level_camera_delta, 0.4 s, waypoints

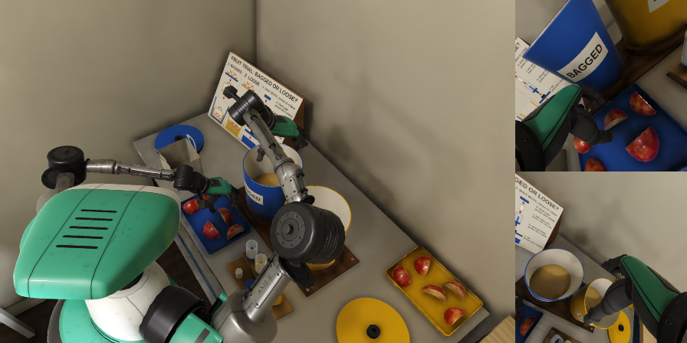R 53 723 709, 1 100 -1, 82 0 57, 96, tips 15 -12 123, 21 106 124, 4 106 125, -13 107 122, -28 104 102. L -119 1048 753, 2 100 0, -88 1 -47, 56, tips 15 -11 124, 24 -81 126, 6 -83 125, -10 -40 66, -21 -39 60. Base. Camera 1898, 0 76 65, 100 0 0

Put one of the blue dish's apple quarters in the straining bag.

R499500500500500500500t500500500i500500500m500500500r500500500l500500500 L501503500501500499493t500498500i500501500m500503500r500500500l500500499 B500500501
